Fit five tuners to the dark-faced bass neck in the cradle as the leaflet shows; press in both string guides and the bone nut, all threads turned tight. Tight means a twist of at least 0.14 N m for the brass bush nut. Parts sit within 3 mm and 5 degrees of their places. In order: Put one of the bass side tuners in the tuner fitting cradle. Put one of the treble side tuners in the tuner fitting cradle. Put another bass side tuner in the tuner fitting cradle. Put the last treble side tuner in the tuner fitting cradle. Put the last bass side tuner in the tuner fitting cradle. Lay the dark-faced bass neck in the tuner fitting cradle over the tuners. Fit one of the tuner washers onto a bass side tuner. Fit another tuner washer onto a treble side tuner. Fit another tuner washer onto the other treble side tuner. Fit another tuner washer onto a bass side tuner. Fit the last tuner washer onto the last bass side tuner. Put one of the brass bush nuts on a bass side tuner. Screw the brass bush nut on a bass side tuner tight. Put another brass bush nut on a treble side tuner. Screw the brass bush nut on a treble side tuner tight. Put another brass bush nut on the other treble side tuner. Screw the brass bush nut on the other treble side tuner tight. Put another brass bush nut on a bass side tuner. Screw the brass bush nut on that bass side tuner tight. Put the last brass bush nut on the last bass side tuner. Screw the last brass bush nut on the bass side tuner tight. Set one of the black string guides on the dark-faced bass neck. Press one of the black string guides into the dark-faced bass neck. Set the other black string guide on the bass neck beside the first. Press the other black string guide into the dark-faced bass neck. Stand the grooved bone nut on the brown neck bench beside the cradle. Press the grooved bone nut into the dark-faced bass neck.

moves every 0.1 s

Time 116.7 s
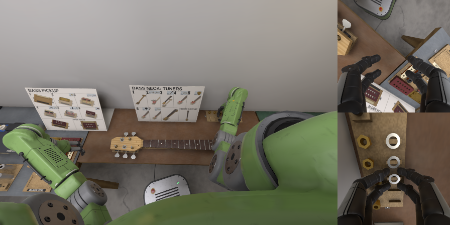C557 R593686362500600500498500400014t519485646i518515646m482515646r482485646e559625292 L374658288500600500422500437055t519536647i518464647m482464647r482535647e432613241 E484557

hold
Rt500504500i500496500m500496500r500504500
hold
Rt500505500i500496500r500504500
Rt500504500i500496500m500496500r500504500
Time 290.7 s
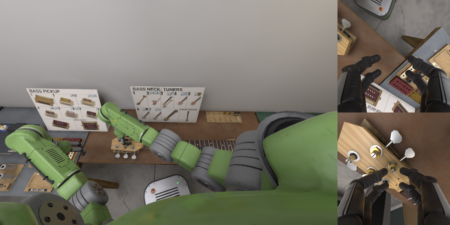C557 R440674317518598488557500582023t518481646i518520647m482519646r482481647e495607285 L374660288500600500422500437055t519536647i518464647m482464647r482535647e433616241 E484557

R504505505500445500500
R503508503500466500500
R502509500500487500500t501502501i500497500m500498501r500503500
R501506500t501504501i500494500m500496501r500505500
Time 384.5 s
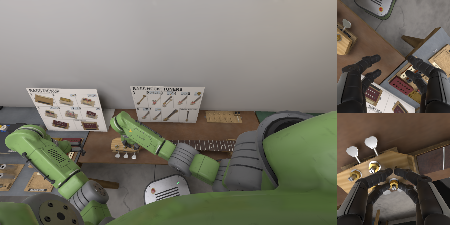C557 R444677309497600493590500457001t519491645i518508644m482516646r482485646e512616275 L374659288500600500422500437055t519536647i518464647m482464647r482535647e432618242 E484557

R509500493500561500500
R508500492500561500500
R506500491500560500500
R504500490500560500500
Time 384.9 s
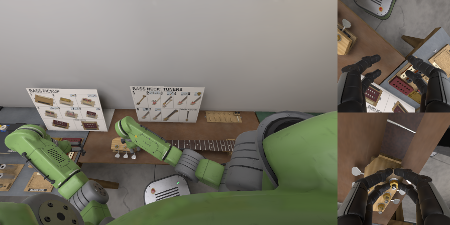C557 R446678307492600497534500406001t519491645i518508644m482516646r482485646e518622270 L374659288500600500422500437055t519536647i518464647m482464647r482535647e432618242 E484557

R501500489500560500500
R499500490500560500500e501505494
R497500490499561500500e497502496
R496500491499561500500
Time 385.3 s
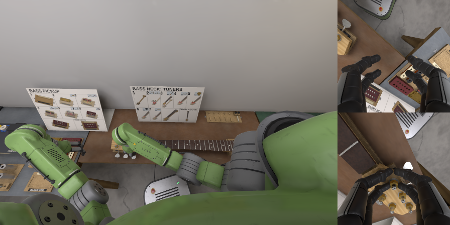C557 R446678302494600505439500420001t519491645i518508644m482516646r482485646e520625267 L374659288500600500422500437055t519536647i518464647m482464647r482535647e432617242 E484557

R494500493500560500500
R492500494500560500500
R491500496500560500500
R491500498500560500500
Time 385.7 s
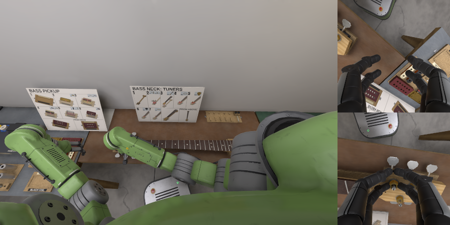C557 R443678301499600508401501485001t519491645i518508644m482515646r482484646e514626268 L374659288500600500422500437055t519536647i518464647m482464647r482535647e432617242 E484557

R492500501500560501500
R492499503500556501500
R496499502500536501500
R499499500500514501500
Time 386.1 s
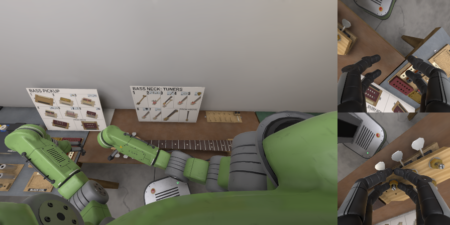C557 R440678301505600507418500557001t519491645i518508644m482515646r482484646e508625270 L374659288500600500422500437055t519536647i518464647m482464647r482535647e432617242 E484557

hold
hold
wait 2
Rt500499500r500508497
R501498500t500496501i500504502m500497499r500504499
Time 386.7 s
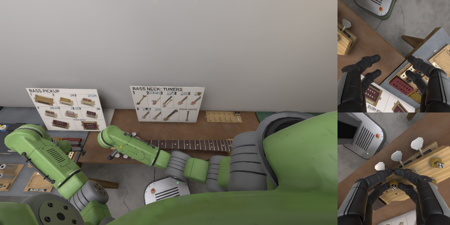C557 R439677301504600507418500558001t519491645i518508644m482515646r482484646e508626270 L374659288500600500422500437055t519536647i518464647m482464647r482535647e432617242 E484557

R501493500t500492502i500509503m500502500r500499500
R501489499500498500500t500491501i500511502m500504500r500496500
R502486498500490500500t500493501i500508501m500504500r500496500
R505488498500481500500
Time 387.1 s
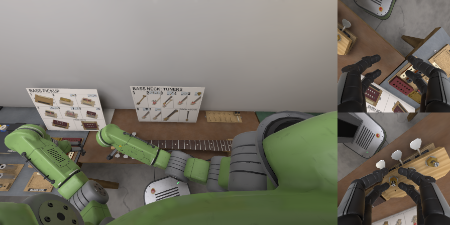C557 R440674301504600507415500553020t519481646i518518646m482518646r482481647e509624270 L374659288500600500422500437055t519536647i518464647m482464647r482535647e432617242 E484557

R506492499501473499500r500499500
R507497501501466499500
R508499502501456500500
R508499503501447500500e515497497 Le500501500
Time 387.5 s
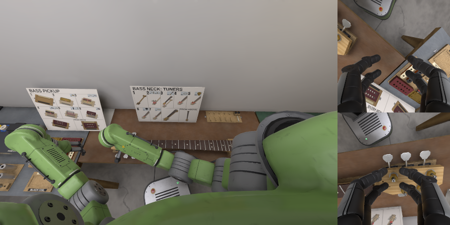C557 R442672302500600509400500505023t519480647i518519646m482520646r482480647e513624268 L374659288500600500422500437055t519536647i518464647m482464647r482535647e432617242 E484557

R507499504502442500500
R504499505502441500500
R503500505501441501500
R501499505501441501500
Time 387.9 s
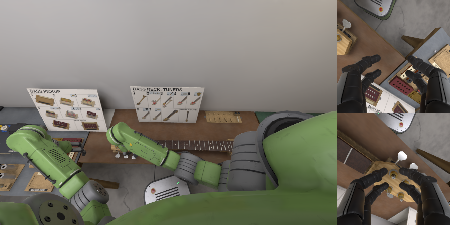C557 R443672304492599508431500428023t519480647i518519646m482520646r482480647e518624268 L374660288500600500422500437055t519536647i518464647m482464647r482535647e432619242 E484557

R500500504501441501500
R498499503501441502500
R497499501500441502500
R497498499500441502500
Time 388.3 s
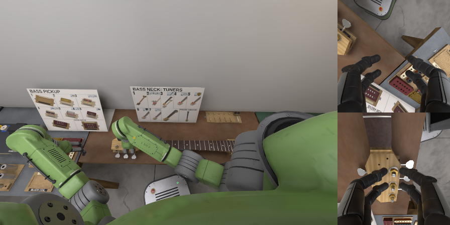C557 R442673305487599498511500401023t519480647i518519646m482520646r482480647e518622270 L374660288500600500422500437055t519536647i518464647m482464647r482535647e432619242 E484557

R498498498500441502500
R499498497499442501500
R500498495499441501500
R502498495499441501500
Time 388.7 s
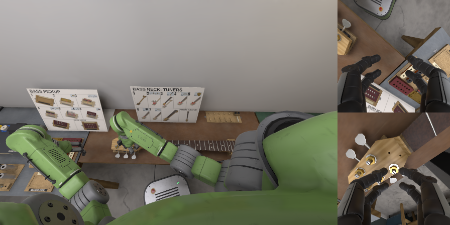C557 R441672304492599487583499444023t519480647i518519646m482520646r482480647e513617273 L374660288500600500422500437055t519536647i518464647m482464647r482535647e432619242 E484557

R504499495499441501500
R505498495498441501500
R507498496498441500500
R508498498499441500500
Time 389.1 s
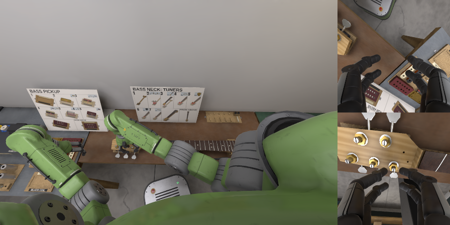C557 R443672302505598483596500526023t519480647i518519646m482520646r482480647e508610275 L374660288500600500422500437055t519536647i518464647m482464647r482535647e432619242 E484557

R507499501499441500500
R507500503499441499500
R505504505499441498500
R504509505499445499500
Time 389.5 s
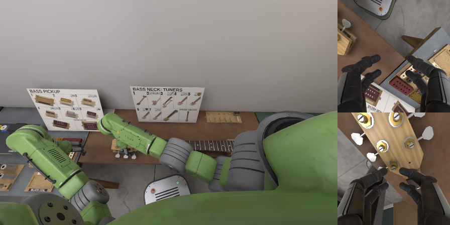C557 R446672303518598491543500590023t519480647i518519646m482520646r482480647e504604275 L374660288500600500422500437055t519536647i518464647m482464647r482535647e432619242 E484557

R502513503500465499500
R502512501501487500500t500503500i500498500m500498500r500503500
R502508500t500505500i500496500m500496500r500505500
Rt500505500m500496500r500505500
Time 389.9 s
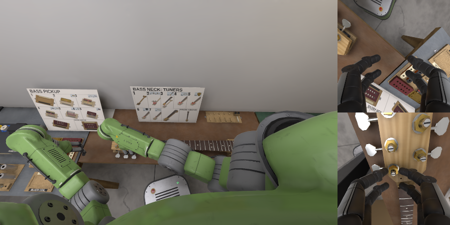C557 R446677305521598498512500599021t519482647i518518646m482519646r482482647e503605275 L374660288500600500422500437055t519536647i518464647m482464647r482535647e432619242 E484557

Rt500502500i500496500m500496500r500505500
Ri500499500m500499500r500501500
Rt500506498i500493498m500494498r500506498
Rt500510496i500487495m500488495r500512495
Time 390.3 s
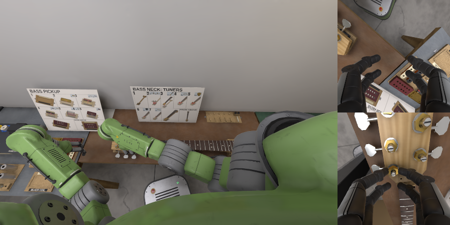C557 R446677305521598498513500599016t519484647i518516647m482515646r482487646e503605275 L374660288500600500422500437055t519536647i518464647m482464647r482535647e432619242 E484557

R501500499500504500500t500512495i500484493m500486494r500515493
R500500497500524500500r500510495
R499499495500546500500t500513495i500484493m500493497r500508496
R497499494500556500500r500507497
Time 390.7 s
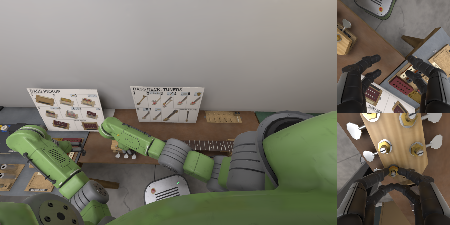C557 R446678303519598491545500589014t518485646i518515646m482507643r482495643e503607276 L374660288500600500422500437055t519536647i518464647m482464647r482535647e432619242 E484557

R496499494500558501500i500484494
R496499496500559501500
R495499497500559500500
R494499499500559500500
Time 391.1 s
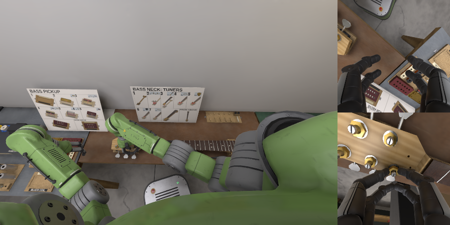C557 R443678301505598480597500524014t518485646i518515646m482507643r482495643e507613276 L374660288500600500422500437055t519536647i518464647m482464647r482535647e432619242 E484557

R494500500500559500500
R495500501500559500500
R496499503500559500500
R496499504501558500500
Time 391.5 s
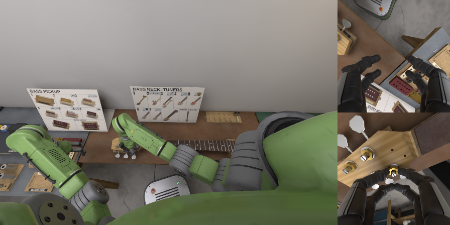C557 R440678302490598482587500451014t518486646i518515646m482507643r482495643e514621274 L374660288500600500422500437055t519536647i518464647m482464647r482535647e432619242 E484557

R497500505501559500500
R498499505500559501500
R500499506500559501500
R501499506500559500500
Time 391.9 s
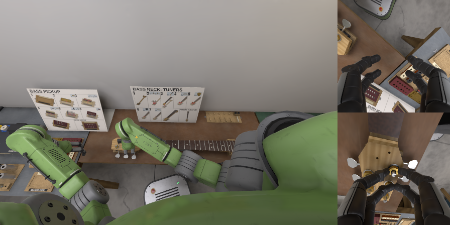C557 R438678305479598498509500400014t518486646i518515647m482507643r482495643e519626270 L374660288500600500422500437055t519536647i518464647m482464647r482535647e432619242 E484557

R502499506500559500500
R504499505500559500500t500511495i500482492
R505499505500559500500
R506499504500559500500
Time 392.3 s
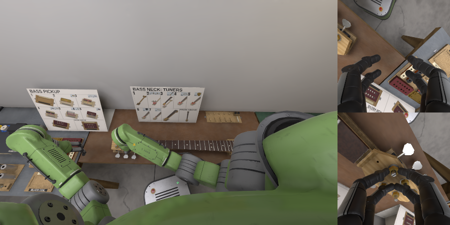C557 R439678308485598514430500429014t518485646i518515646m482507643r482495643e518628268 L374660288500600500422500437055t519536647i518464647m482464647r482535647e432619242 E484557

R507499503500559500500
R508499501500559500500
R508499500500559500500
R508499498500559500500
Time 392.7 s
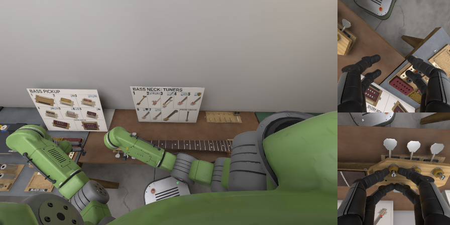C557 R443678309501598521400500507014t518485646i518515646m482507643r482495643e513627268 L374660288500600500422500437055t519536647i518464647m482464647r482535647e432619242 E484557

R507498497500555500500t500509497i500487495m500495498r500505498
R505495498500535500500t500503499i500496498m500498499r500502499
R502490499500509500500t500499500i500501500m500501500r500499500
R498488500500478500500i500501500m500501500r500499500
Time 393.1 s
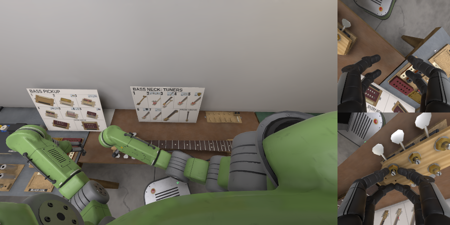C557 R445676309511598518416500555015t518484647i518515646m482508643r482494643e509626270 L374660288500600500422500437055t519536647i518464647m482464647r482535647e432619242 E484557

R496490501500454500500t500499499i500503500m500502500r500498500
R496495501500443500500t500496500i500504501m500507502r500491502
R495498500500441500500m500509502r500490502
R494499498500441500500m500508502r500490502
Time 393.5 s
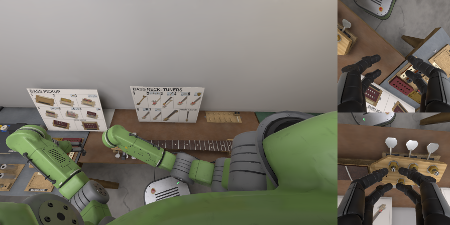C557 R441673309496598521402500483021t518481646i518518647m482513644r482487645e514627268 L374660288500600500422500437055t519536647i518464647m482464647r482535647e432619242 E484557

R494500496500442500500i500501500m500506502r500494502
R496500495500442500500i500501500
R497499494500441500500r500498501
R498499493500441500500
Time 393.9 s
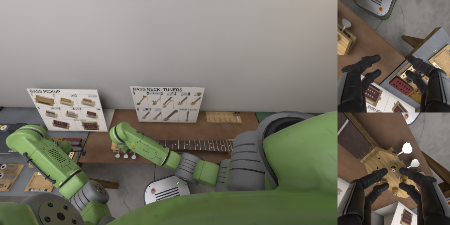C557 R439673307483598511449500414023t518480647i518519647m482519646r482481646e518627268 L374660288500600500422500437055t519536647i518464647m482464647r482535647e432619242 E484557

R500500493500442500500r500499500
R501500493500442500500
R502499493500441500500
R503499493500441501500
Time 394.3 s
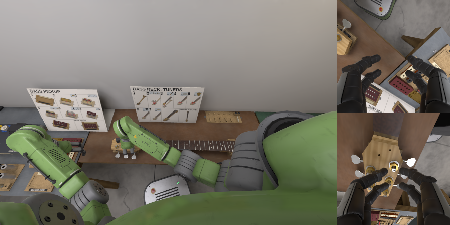C557 R438674304481598494532500405023t518480647i518520647m482519646r482481646e517625271 L374660288500600500422500437055t519536647i518464647m482464647r482535647e432619242 E484557

R505499494500441500500
R506499495500441500500
R507499496500441500500
R508499497500441500500
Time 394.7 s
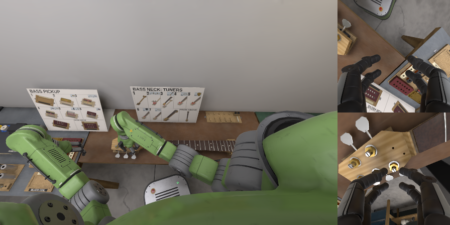C557 R440674302490598482588500453023t518480647i518520647m482519646r482480646e512619274 L374660288500600500422500437055t519536647i518464647m482464647r482535647e432619242 E484557

R508499498500441500500
R508499500500441500500
R508499501500441500500
R507499503500441500500
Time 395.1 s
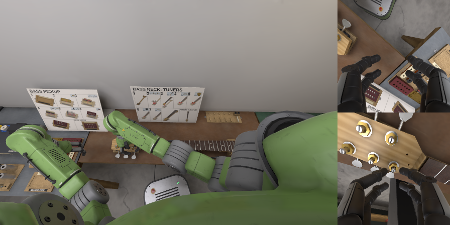C557 R444674302510598482588500547023t518480647i518520647m482519646r482480647e506612276 L374660288500600500422500437055t519536647i518464647m482464647r482535647e432619242 E484557

R506500504500442500500
R505502505500441500500
R504505505500445500500
R503508503500465500500
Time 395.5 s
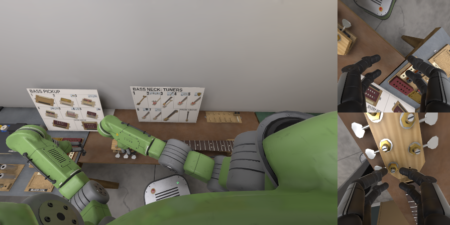C557 R446674304520598493533500594023t518480647i518520647m482519646r482480647e503606275 L374660288500600500422500437055t519536647i518464647m482464647r482535647e432619242 E484557

R502509500500487500500t500503500i500497500m500498500r500503500
R502506500t500505500i500495500m500496500r500505500
R501503500t500505500i500495500m500496500
Rt500501500i500496500m500496500r500505500
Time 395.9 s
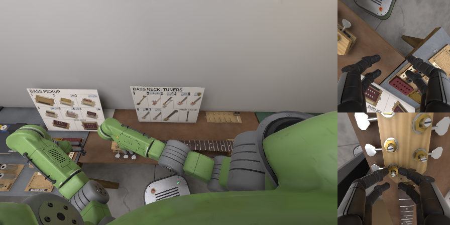C557 R446678305521598497512500599017t518483647i518516647m482516646r482484647e503607275 L374660288500600500422500437055t519536647i518464647m482464647r482535647e432619242 E484557

Rt500504498i500494497m500496498r500504498
Rt500509496i500489495m500491496r500510496
Rt500513495i500484493m500486494r500513494
R501499499500504500500t500512495m500489495
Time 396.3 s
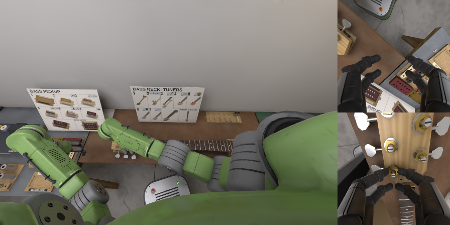C557 R446678305521598497513500599014t518484646i518515646m482508643r482493643e503607275 L374660288500600500422500437055t519536647i518464647m482464647r482535647e432619242 E484557

R500499496500524500500i500484494m500493497r500507497
R499499494500546500500
R498499494501557500500
R496499495501558500500
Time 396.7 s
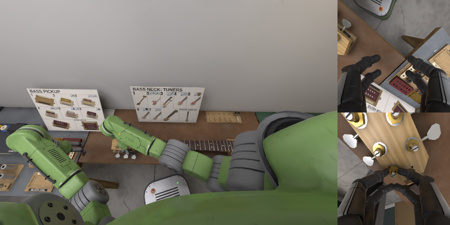C557 R445678303517598487563500578014t518485646i518515646m482506642r482494643e504610276 L374660288500600500422500437055t519536647i518464647m482464647r482535647e432619242 E484557

R495499496500559501500
R495499497500559501500
R495499498500559500500
R494499500500559500500
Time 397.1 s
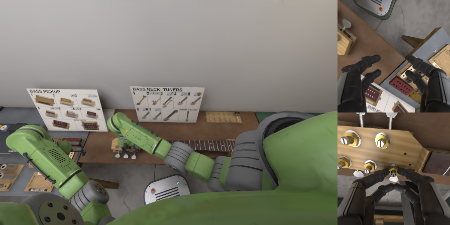C557 R442678301501598479600500503014t518485646i518515646m482506642r482494643e509618276 L374660288500600500422500437055t519536647i518464647m482464647r482535647e432619242 E484557

R494499501500559500500
R495499502500558500500
R496499504501559500500
R497499505501559500500
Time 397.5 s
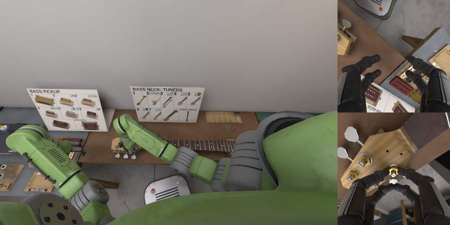C557 R439678302485598486567500426014t518485646i518515646m482506642r482494643e515624272 L374660288500600500422500437055t519536647i518464647m482464647r482535647e432619242 E484557

R498499506500559501500
R499499506500559501500
R501499506500559500500
R502499506500559500500
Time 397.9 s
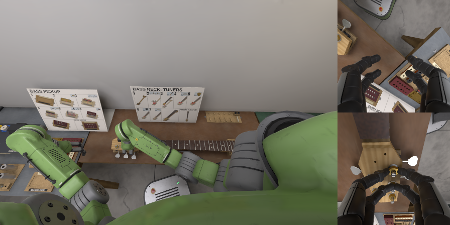C557 R438678306479598502487500401014t518485646i518515646m482506642r482494643e519629269 L374660288500600500422500437055t519536647i518464647m482464647r482535647e432619242 E484557

R503499506500559500500
R505499505500559500500
R506499504501559500500
R507499503501559500500
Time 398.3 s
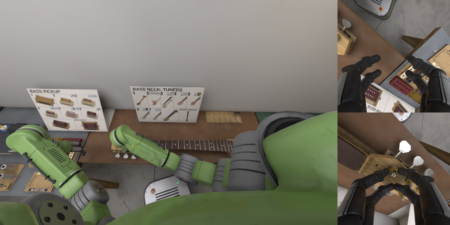C557 R440678309488598517416500445014t518485646i518515646m482506642r482494643e517630268 L374660288500600500422500437055t519536647i518464647m482464647r482535647e432619242 E484557

R508499502500559500500
R508499501500559500500
R508499499500559500500
R507498498500555500500t500508497i500487495m500496498r500505498
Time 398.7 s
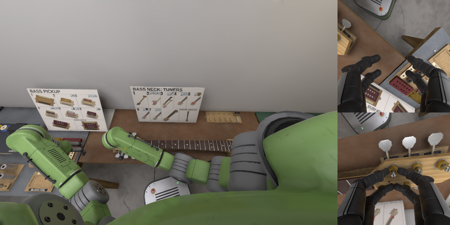C557 R443678309506598520404500528014t518485646i518515646m482506642r482494643e511629269 L374660289500600500422500437055t519536647i518464647m482464647r482535647e432619242 E484557

R505495498500535500500t500503499i500496498m500498499r500502499
R502491499500509500500t500499500i500501500m500501500r500499500
R498488500500478500500i500501500m500501500e503494499 Le499501500
R497490501499454500500t500499499i500503500m500502500r500498500
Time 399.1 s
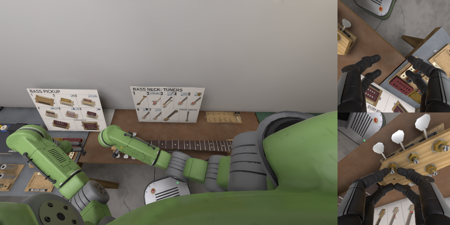C557 R444675309509598519410500544015t518484646i518515646m482508643r482493643e510627269 L374661288500600500422500437055t519536647i518464647m482464647r482535647e432619242 E484557

R496495500499443500500t500497500i500505501m500507502r500492502
R495498499500441500500i500504500m500509502r500490502
R494499498500441500500m500509503r500491503
R494500497500440500500m500506502r500494502
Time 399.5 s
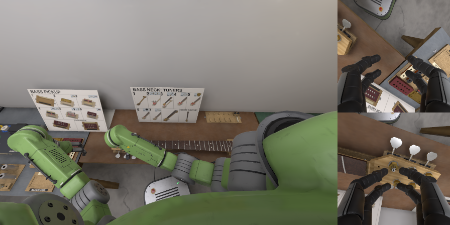C557 R441675309492598519408500462022t518481646i518519646m482516645r482484645e515629268 L374661288500600500422500437055t519536647i518464647m482464647r482535647e432620242 E484557

R495500495500440500500
R497499494500441501500m500502501r500498501
R499499493500441501500t500499500
R500499493500441501500r500499500
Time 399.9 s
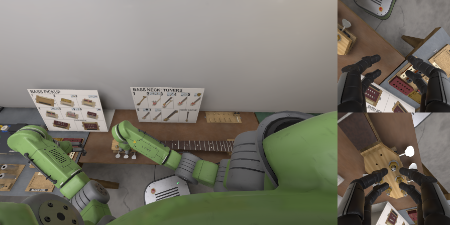C557 R438674306480598506471500404023t518481646i518519646m482519646r482481647e518628269 L374661288500600500422500437055t519536647i518464647m482464647r482535647e432620242 E484557

R501500492500441500500
R502500492500441500500
R504499493500441500500
R505499494500441500500
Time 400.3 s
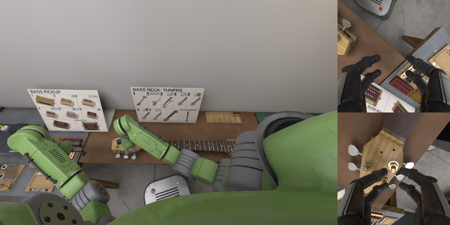C557 R439675303483598489554500416023t518480646i518519646m482519647r482481646e516625272 L374661288500600500422500437055t519536647i518464647m482464647r482535647e432620242 E484557

R506499495500440501500
R507499496500440501500
R508499498500441500500
R508499499500440500500
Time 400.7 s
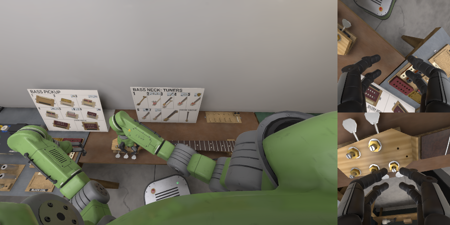C557 R442675301497598479599500487023t518480646i518519646m482519647r482481646e510619275 L374661288500600500422500437055t519536647i518464647m482464647r482535647e432620242 E484557

R508499500500441500500
R508499501500441500500
R507499503500440500500
R506500504500440500500
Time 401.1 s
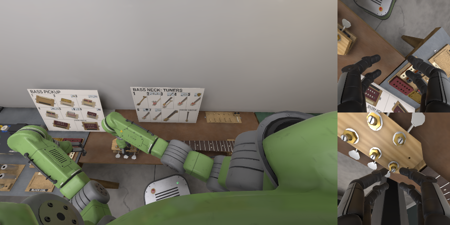C557 R445675302514598484574500568023t518480646i518519646m482519647r482481646e505611276 L374661288500600500422500437055t519536647i518464647m482464647r482535647e432620242 E484557

R505502505500440501500
R504505505500445501500
R503508503501465500500
R502509501501487500500t500502500i500498500m500497500r500502500
